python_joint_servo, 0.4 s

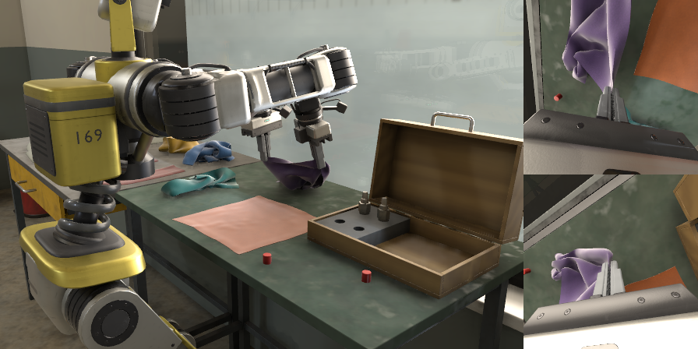R joints 97 5 -107 69 -92 70 -98, 558 5 868, 28 0 -96, -27 -96 -8, 3. L joints 86 38 -89 93 81 -84 -32, 505 168 864, 13 0 -99, -99 -5 -13, 2. Torso joints 340. Base. Camera -343 -896 1207, 59 76 -28, 78 -62 -1
right.servo_j([1.701, 0.095, -1.874, 1.207, -1.610, 1.223, -1.714])
right.gripper.move(0.003)
left.servo_j([1.508, 0.668, -1.557, 1.620, 1.416, -1.471, -0.560])
left.gripper.move(0.002)
torso.move(0.340)
base.move(0.000, 0.000, 0.000)

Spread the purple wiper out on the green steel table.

right.servo_j([1.770, 0.139, -1.852, 1.312, -1.608, 1.259, -1.514])
right.gripper.move(0.001)
left.servo_j([1.581, 0.745, -1.539, 1.694, 1.424, -1.492, -0.594])
left.gripper.move(0.001)
torso.move(0.341)
